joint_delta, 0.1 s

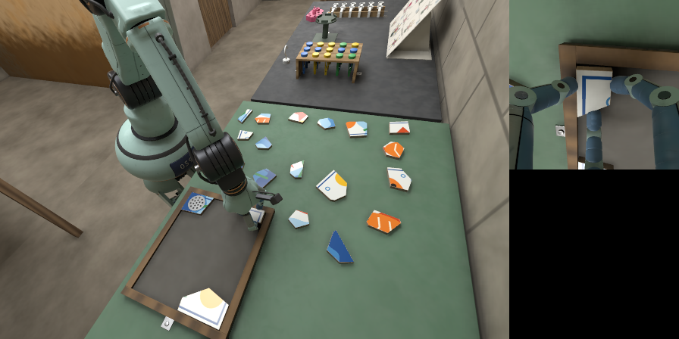R joints 15 26 109 16 37 75, 436 -94 31, 3 11 -99, -22 -97 -12, 39, tips 0 -28 147, 25 13 146, -23 13 146. Torso joints 231. Base. Camera 696 -305 596, -46 46 -76, 80 58 -14

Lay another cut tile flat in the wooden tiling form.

R500500500500499500485t500504499i496497499m503498499 B500500500
